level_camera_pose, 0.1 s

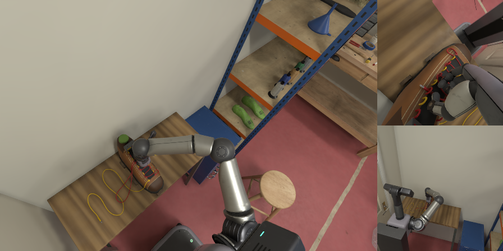R -80 893 361, -47 73 51, 52 69 -50, 5, tips 14 27 91, 15 52 92, 5 37 62, -8 34 55. Base. Camera 1043, 14 84 52, 99 -17 0
R480723340453573551552569450005t500500500i500500500m500500500r500500500 B500500500

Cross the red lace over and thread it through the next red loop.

R480723341450572547552569450005m500500499
